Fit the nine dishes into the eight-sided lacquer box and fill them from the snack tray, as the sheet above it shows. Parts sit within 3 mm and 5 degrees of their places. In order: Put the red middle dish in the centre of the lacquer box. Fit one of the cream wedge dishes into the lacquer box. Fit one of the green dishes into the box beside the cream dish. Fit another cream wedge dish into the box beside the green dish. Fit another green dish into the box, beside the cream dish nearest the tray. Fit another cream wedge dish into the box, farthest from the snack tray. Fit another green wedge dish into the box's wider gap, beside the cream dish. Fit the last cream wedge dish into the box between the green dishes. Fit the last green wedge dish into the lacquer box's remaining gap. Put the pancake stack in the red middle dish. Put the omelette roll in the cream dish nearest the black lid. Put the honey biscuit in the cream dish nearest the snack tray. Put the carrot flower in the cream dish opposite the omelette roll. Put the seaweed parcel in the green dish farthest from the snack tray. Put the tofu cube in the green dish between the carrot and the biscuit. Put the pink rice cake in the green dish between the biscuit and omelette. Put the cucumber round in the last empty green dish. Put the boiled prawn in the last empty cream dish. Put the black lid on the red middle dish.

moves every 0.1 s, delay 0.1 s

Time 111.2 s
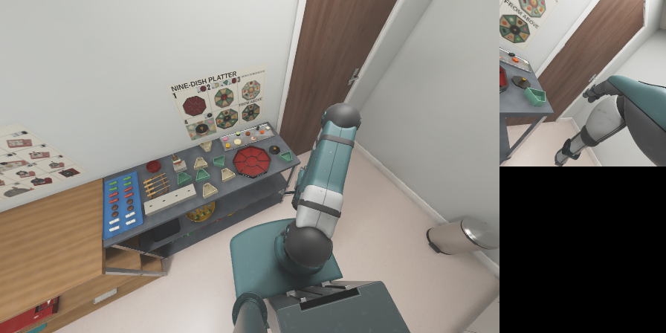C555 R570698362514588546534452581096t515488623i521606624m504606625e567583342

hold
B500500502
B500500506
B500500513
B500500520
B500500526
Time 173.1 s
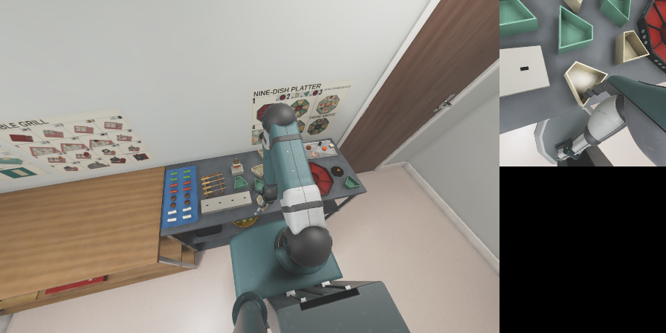C555 R520733330462580453550560562096t516492624i521608624m504650606e526586347

R502500499500496500500t500501500
hold
hold
R498498502500506500500
R495495503500511500500
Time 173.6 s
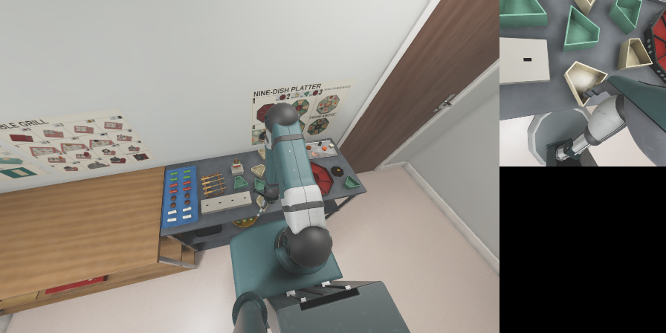C555 R521733330466580451546560566096t516493624i521608624m504650606e527586348

R495486503500510500500t500499500
R498478504500508500500
R508475514500513500500
R519478527499520500500
R530486539499527500500
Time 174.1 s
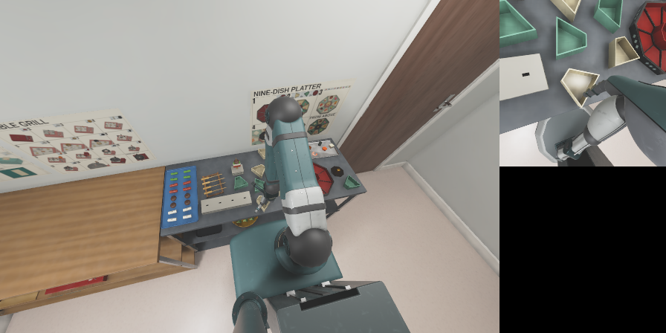C555 R520725333457580458557560556096t516492624i521608624m504650606e528578344

R537495545500533500500t500501500
R540500545500534500500
R538501542500532500500
R531505533500525500500
R522508522501517500500
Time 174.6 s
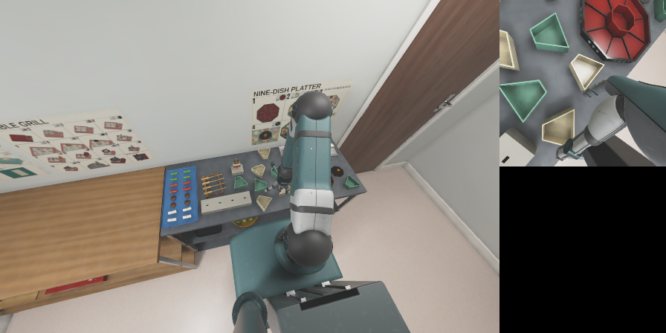C555 R538721356441580487578560517096t516493624i521608624m504650606e546575343

R511507511501509500500t500499500
hold
R500500500
hold
R500501500500500500500
R500508501500501500500t500501500
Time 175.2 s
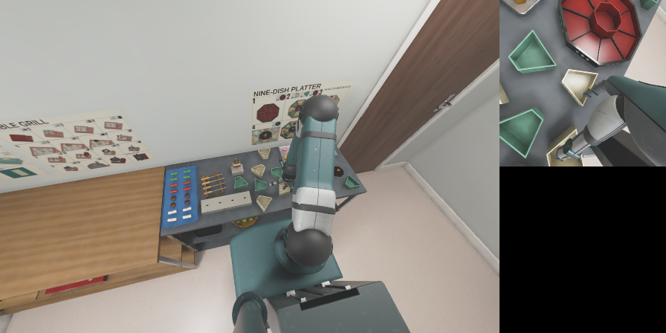C555 R544724362440580497580560504096t516492624i521608624m504650606e550578344

R500516501
R500521499500498500500
R501520496500492500500
R503513491500480500500
R506505485500469500500t500499500
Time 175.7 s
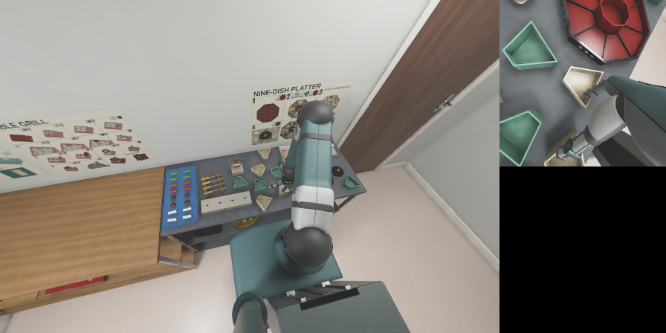C555 R544732361440580492579560510096t516493624i521608624m504650606e551586347

R510500484500463500500
R513499486500463500500
R516500489500463500500
R518500491500463500500t500501500
R519500493500462500500
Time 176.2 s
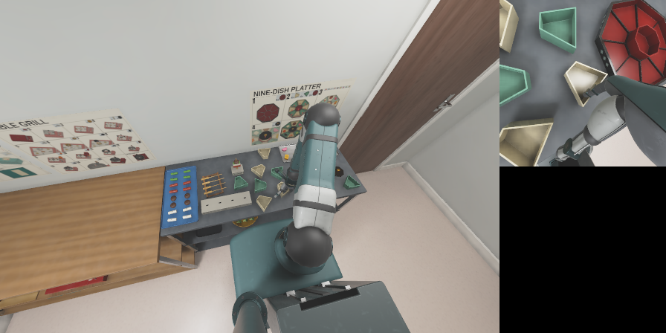C555 R551733353457580458557560556096t516492624i521608624m504650606e558586346

R519500495500462500500
R519500498500463500500
R520500501500463500500t500499500
R520500504500462500500
R519500506500462500500
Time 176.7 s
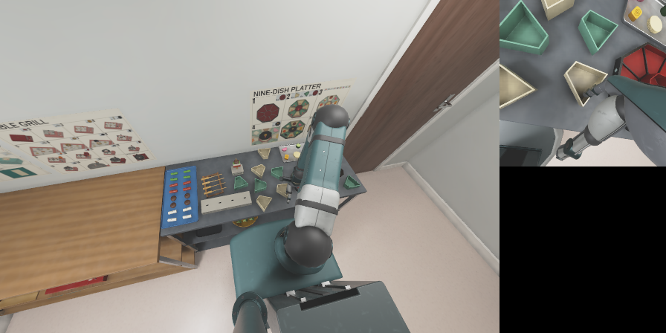C555 R561733351489580441514560579096t516493624i521608624m504650606e562586345

R517499509500463500500
R515499511500465500500t500501500
R512500510500470500500
R509500509500477500500
R505500505500488500500
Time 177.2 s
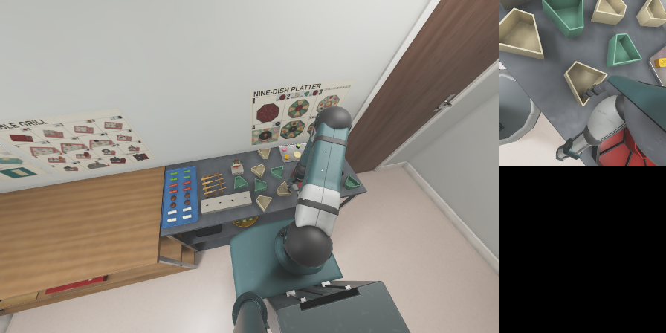C555 R572733356529580447462560570096t516493624i521608624m504650606e564588345

Rt500499500
hold
R500500500500500500500
hold
R499500499500501500500t500501500
R497499498500505500500
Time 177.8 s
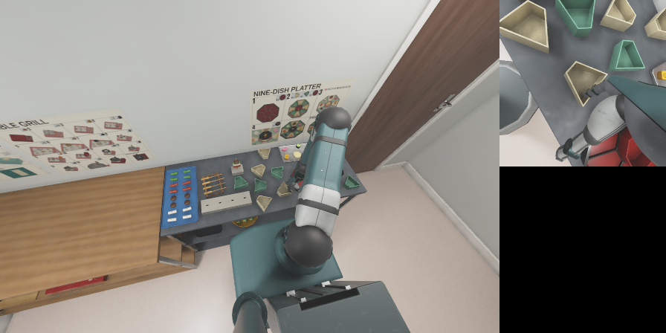C555 R573733357532580449457560568096t516492624i521608624m504650606e564588345

R495496497500510500500
R496487498500510500500
R496478501500506500500t500499500
R491475513500498500500
R485478528500491500500
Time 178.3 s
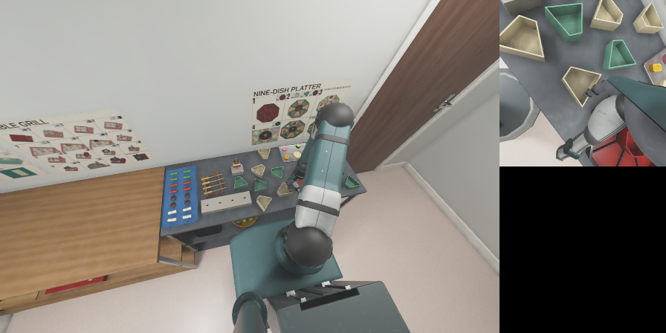C555 R570726357526580446465560572096t516493624i521608624m504650606e563583343

R479487542500485500500
R477496547499482500500t500501500
R481504540499485500500
R486508528500490500500
R493507514501495500500
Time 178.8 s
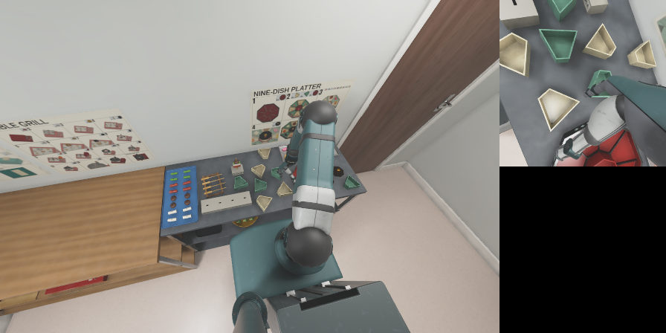C556 R560723378539580454448561560096t516493624i521608624m504650606e551585347

hold
Rt500499500
hold
R500501500
R499508500500501500500
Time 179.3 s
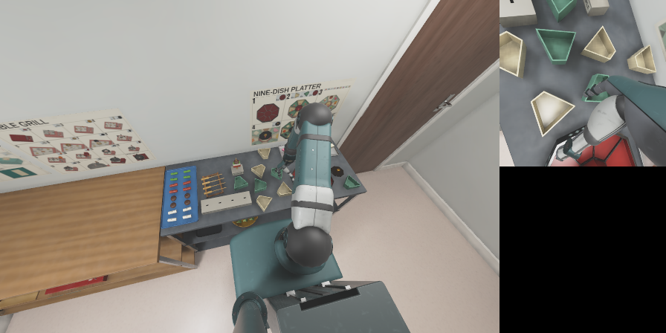C555 R560724379540580455447560560096t516492624i521608624m504650606e551586348

R499515500500502500500t500501500
R500520501500499500500
R503521502500493500500
R507513507500481500500
R511505510500472500500t500499500
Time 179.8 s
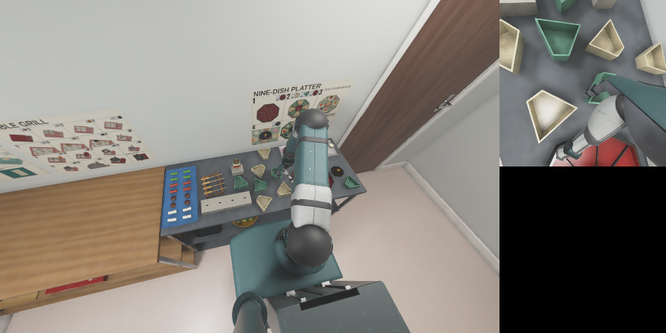C555 R561733381545580460440560553096t516493624i521608624m504650606e551594350

R512500510500472500500
R511499508501478500500
R507500504500487500500
Rt500501500
hold
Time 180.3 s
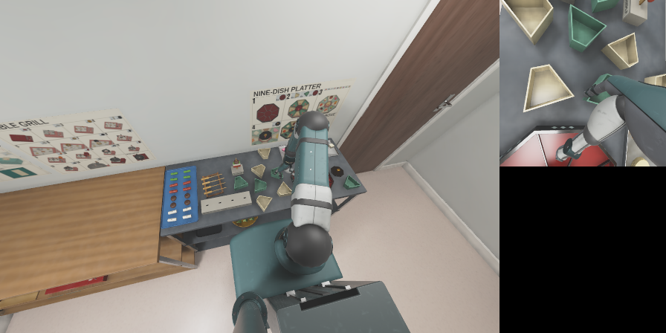C555 R566733385555580476426560531096t516492624i521608624m504650606e553596350

hold
R498498498501506500500
R497495496501512500500t500499500
R497485495500511500500
R496477499500509500500
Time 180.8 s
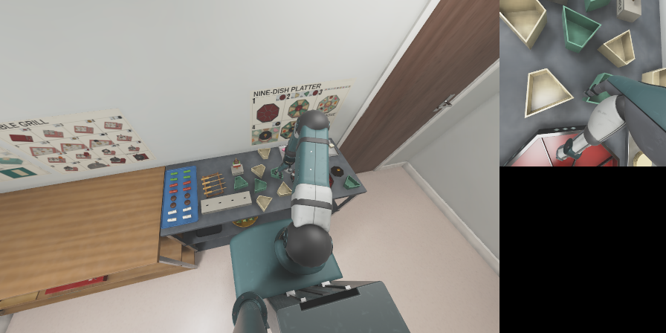C555 R565731383553580471430560539096t516493624i521608624m504650606e553594350

R487475512501512500500
R476479527501517500500t500501500
R465488541501522500500
R459497548502526501500
R456501552502527501500
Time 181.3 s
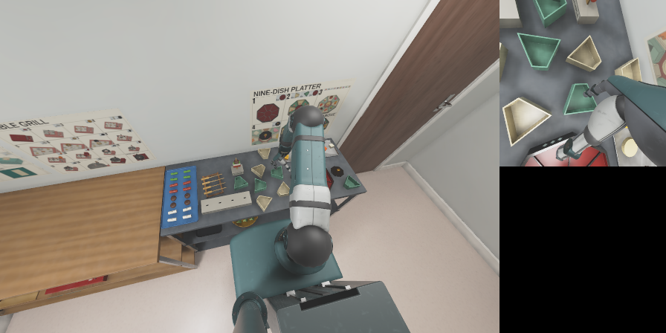C555 R551722398540581457448559562096t516493624i521608624m504650606e544593350

R456501552502527501500t500499500
R457501551503526501500
R460503547503523501500
R469507536502517501500
R480510524502512501500t500501500
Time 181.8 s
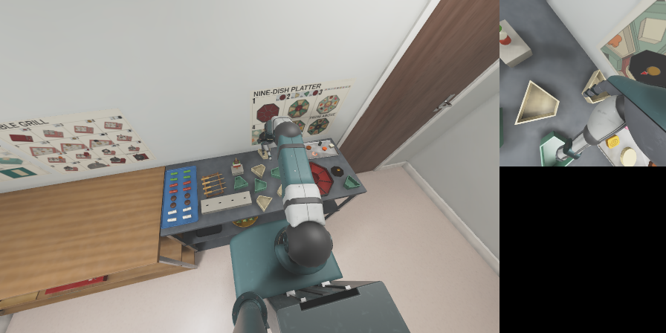C555 R530722420518583447475556579096t516492624i521608624m504650606e536609354

R491507512
R498503504501502500500
hold
Rt500499500
R500501500
R499507500500501500500
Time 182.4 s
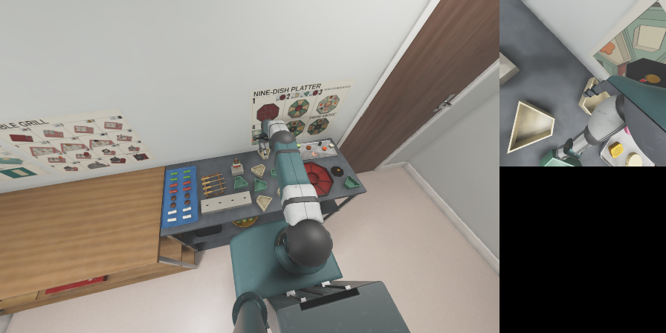C555 R527725425514584447481555581096t516493624i521608624m504650606e534620354

R498513500
R498519500500501500500t500501500
R500520501500499500500
R506515501500487499500
R513507502500475498500
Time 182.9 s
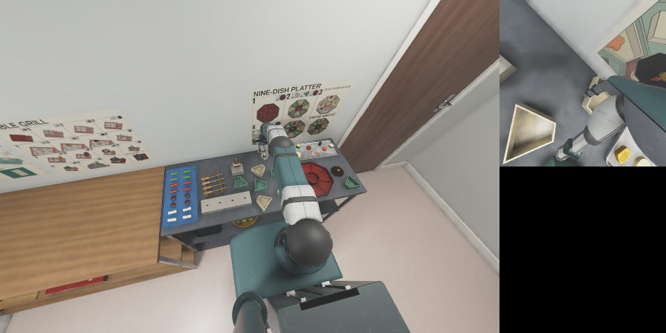C555 R526733425514583446480555581096t516493624i521608624m504650606e534630353

R521501498501468498500
R526500493500467498500t500499500
R526498494500468498500
R521499497500470498500
R516499501500475498500
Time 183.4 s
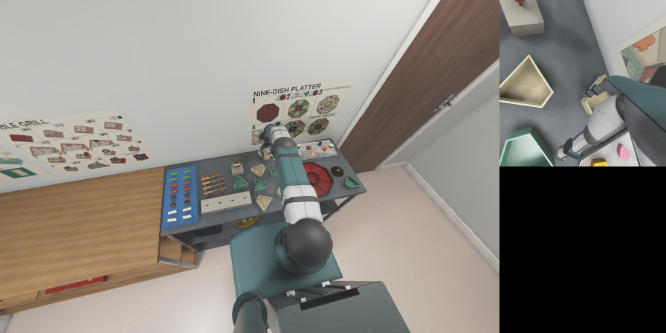C555 R537733424541583461445556562096t516493624i521608624m504650606e537627354

R511499503500482499500t500501500
R505500502500490499500
hold
R500500500
Rt500499500
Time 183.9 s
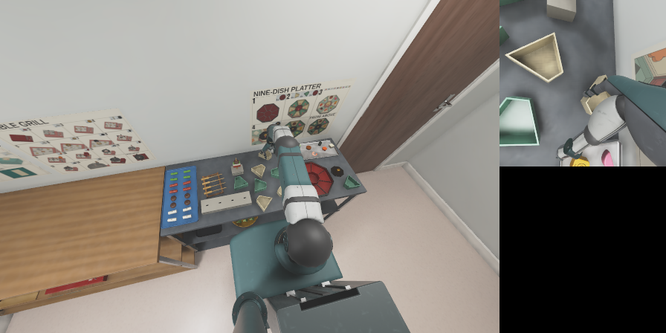C555 R543733425552582475431557544096t516493624i521608624m504650606e538626354

R500499500500501500500
R499498498500505500500
R497496496500509501500
R497488496499510501500t500501500
R497479497499508501500
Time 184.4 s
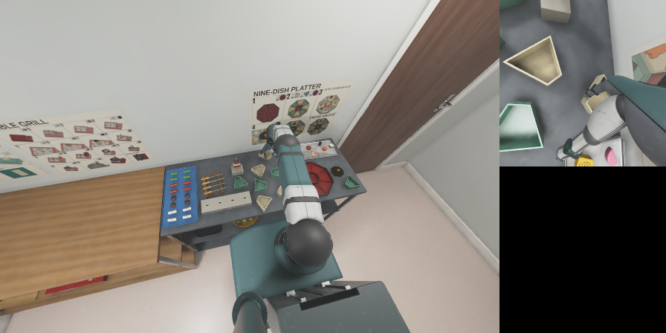C555 R542732424549582470435557550096t516492624i521608624m504650606e538624354

R499471498500505500500
R499467499
R500470499t500499500
R500477500
R500487500
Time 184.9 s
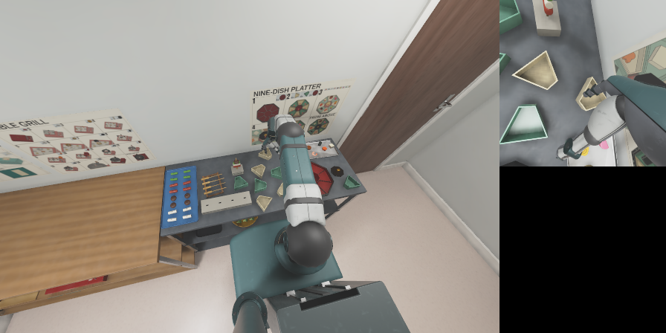C555 R541717423547582468438557554096t516493624i521608624m504650606e538610354

hold
Rt500501500
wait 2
Rt502499500i500501500m500498503
Rt502497500i501500500m500488510
Rt501496500i500499501m500474516
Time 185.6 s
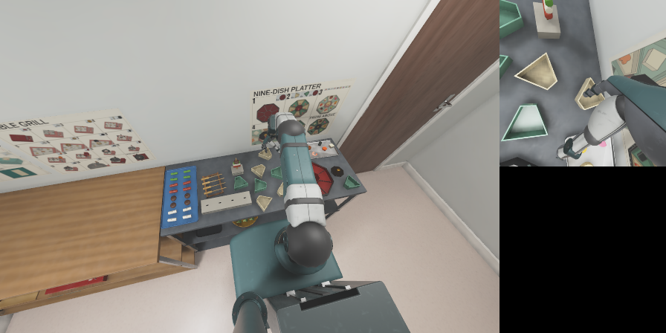C555 R541715423547582467438557554096t516493624i521608623m504650606e538607354

Rt498496499i500498501m500463515
Rm500473509
Rm500484503
Rm500493501
hold
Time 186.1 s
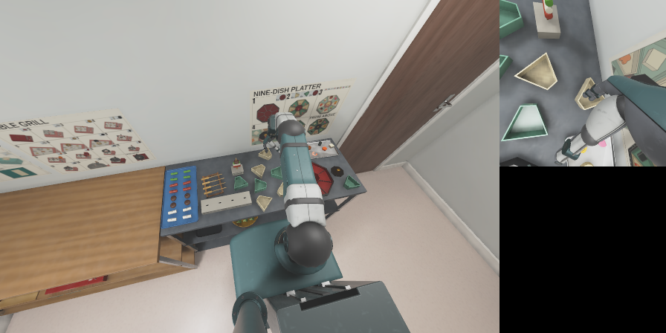C555 R541715423547582467438557554096t515488623i521606624m505609625e538607354

R499500500t500510501i500495501m500493500
R494502497504503500500t500516501i500488501m500488500
R488504494509506501500t500515501i500486501m500488500
R481505489514509502500t500512500i500488500m500488500
R475506486517511504500t500512500i500489500m500488500
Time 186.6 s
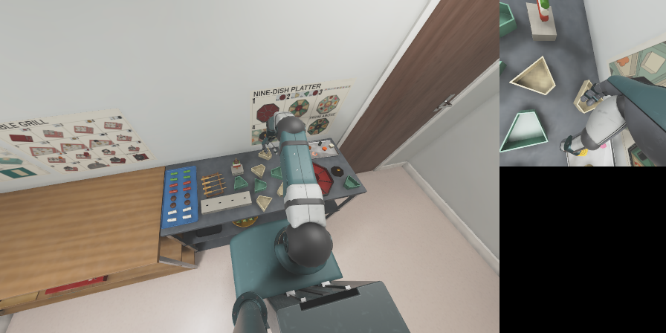C555 R538717422544585472440552562075t516504625i521592626m505595625e537603353

R471508484520513506500t500512500i500489500m500488500
R469509484521513508500t500512500i500489500m499488500
R469509483522513510500t500510500i500488500m499488500
R469511483521512512500t500509500i500488500m500488500
R471517484519511513500t500509500i500487500m500488500
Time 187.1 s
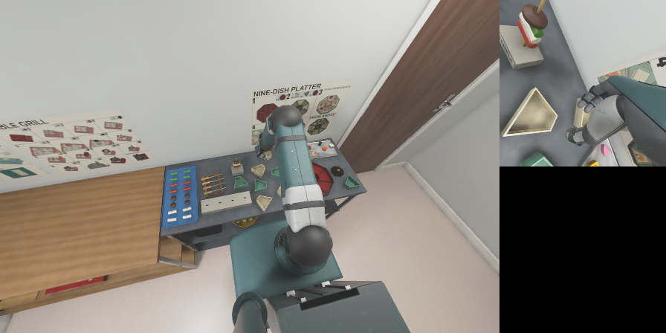C555 R521722414525597499455512588036t515522625i521572626m504574625e529589349

R475524486516508512500t500509500i500494500m500489500
R484528491511505508500t500503500i500494500m500495500
R494526496t500501500i500498500m500499500
R498516500t500505499i500494499m500499500
R499506500t500502500i500499500
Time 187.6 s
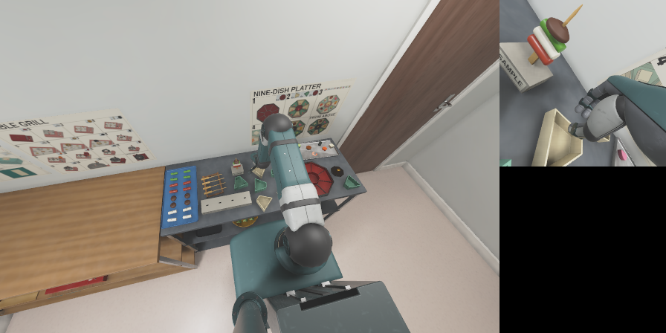C555 R514733410514598513462493592021t515529625i521563626m504565625e525598351

Rt500505499i500497499m500498499
Rt500499500i500502500m500499500
R500501501
R500505501
R500510501
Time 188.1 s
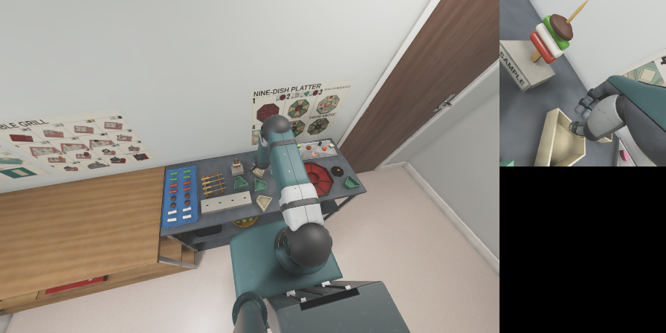C555 R513734410514598513462493592017t515531624i521563625m504563625e525600351

R500513500
R500514500
R500512500
R500509500
R500505500
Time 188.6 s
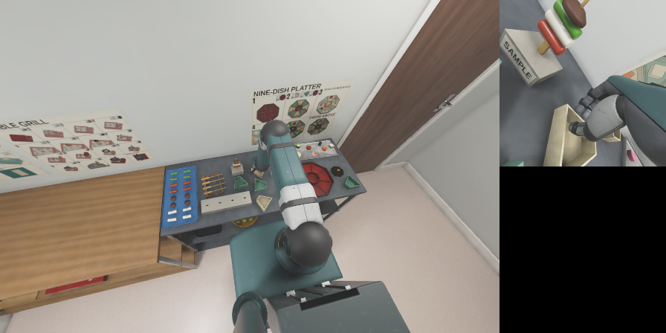C555 R513741410514598513462493592018t515530624i521563625m504563625e525606352

hold
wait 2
Rt500505500i500495500m500495500
hold
Ri500495500m500495500
Rt500504500i500495500m500495500
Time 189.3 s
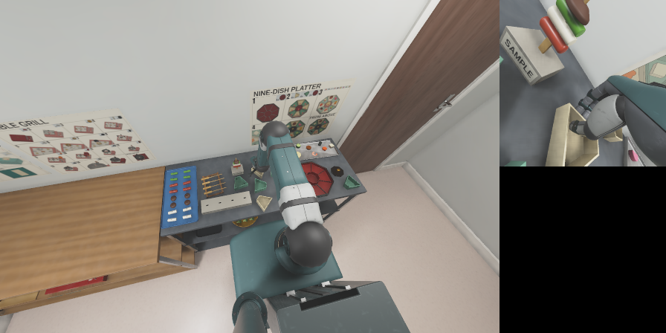C555 R513742410514598513462493592011t515534624i521560625m504559625e525607353

Rt500504500i500495500m500495500
Rt500504500i500494500m500494500
Rt500504500i500495500
Rt500504499i500497499m500498499
R500500500t501516494i499491496m501495497
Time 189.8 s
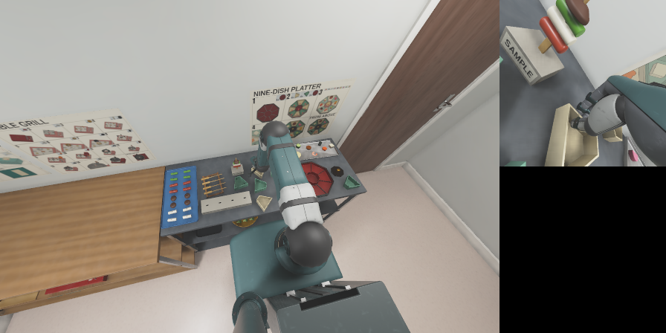C555 R513742410514598513462493592001t515537625i521553626m504553626e525607353

Rt503526488i498485492m501492495
R500496500t503528486i498482491m501490494
R500488500t503528487i499481491m500489495
R500479500t503527487i500480490m500490495
R500471500
